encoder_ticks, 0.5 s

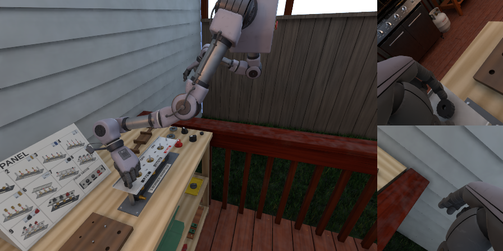R joints -13 21 129 14 -78 13, 400 -330 286, 0 0 -100, 100 0 0, 96, tips 15 -12 123, 26 105 124, 5 106 125, -16 106 122, -40 102 103. L joints 18 21 58 1 -109 147, 359 523 130, 1 0 -100, 94 -35 1, 18, tips 15 -23 124, 22 -69 125, 5 -44 74, -11 -40 66, -27 -38 59. Torso joints 692. Base. Camera -85 947 686, 33 -80 -49, -93 -36 -4
1898,2286,3520,2204,1163,2199,96,15,-12,123,26,105,124,5,106,125,-16,106,122,-40,102,103,2254,2287,2706,2059,808,3722,18,15,-23,124,22,-69,125,5,-44,74,-11,-40,66,-27,-38,59,692,0,0,2048

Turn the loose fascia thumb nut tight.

1898,2287,3520,2205,1163,2200,96,15,-12,123,26,105,124,5,106,125,-16,106,122,-40,102,103,2270,2291,2684,2082,793,3762,16,15,-26,124,22,-68,125,5,-44,74,-11,-40,66,-27,-38,59,692,0,0,2048
